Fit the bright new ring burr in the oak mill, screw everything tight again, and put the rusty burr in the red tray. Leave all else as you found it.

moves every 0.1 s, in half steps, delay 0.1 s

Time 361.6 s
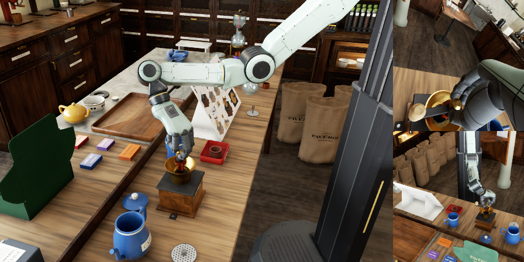C531 R486645468500600500553500415017t519537649i531573651m508573650r487549578e549588504

R499500502500578500500t501517495i498490496m500491496
R500500500499584502500t502518494i498489496m499490496r500500497
R500500500499586502500r500500497
R500500500497586501500r500500497
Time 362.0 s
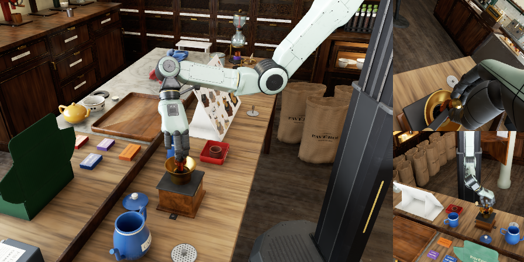C531 R486645468500600500492500400016t519538648i531573650m507573650r487549574e565602509

R500500500497584501500r500501497
R500500500500580500500
R500500500500576500500m500491496r500501497
R498500499499574502500
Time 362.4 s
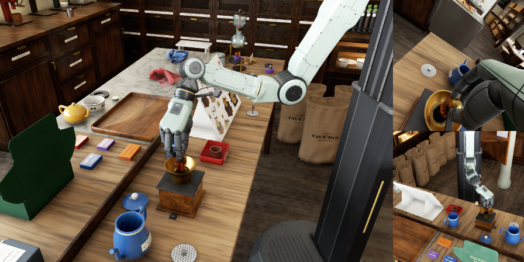C531 R486645468500600500443500418016t519538648i531573650m507573650r487550571e581610509

R498500499499572502500r500501497
R500500500500568500500
R498500499500566500500
R497500501500566500500i498491497r500501499
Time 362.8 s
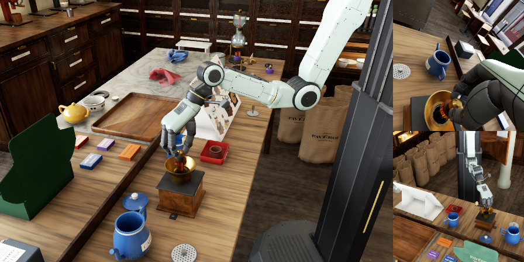C531 R486645468500600499407499464016t519537648i531572650m508572650r487551568e591614507

R499500502500566500500
R499500502500566500500
R497500501500566500500t503518495i498492497m500492497
R497500501502568501500t504513497i498494498m500494498
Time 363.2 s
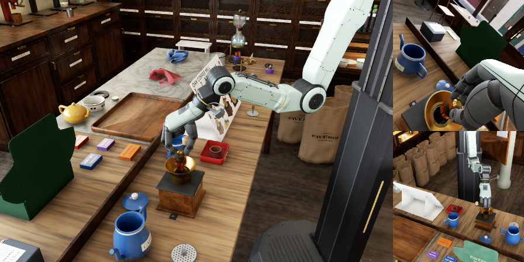C531 R486646468499600499400499507016t516537648i531571650m508572650r487552567e593614504

R497500501503570499500t505515496m500493497
R499500502501574498500t507518495i498493498m500492497
R499500502498578499500t508520494m500491496
R497500501500582500500t509520494i498492497
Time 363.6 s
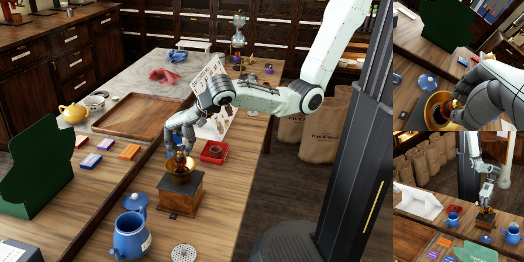C531 R486645468499600499419499558016t514537648i531571650m508572650r487552567e586610496

R498500499501586498500t510520494
R498500499499586497500t512520494
R499500502499578497500
R497500501501548498500
